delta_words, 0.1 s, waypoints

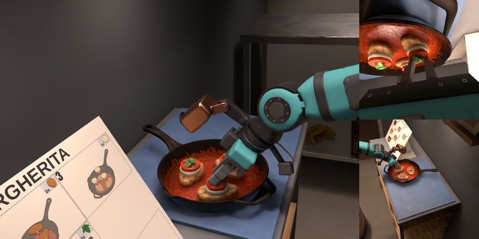R 44 444 616, -57 79 22, -36 0 -93, 24. Camera 518, -4 44 90, 100 8 0

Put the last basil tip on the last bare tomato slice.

R up 2 open 40
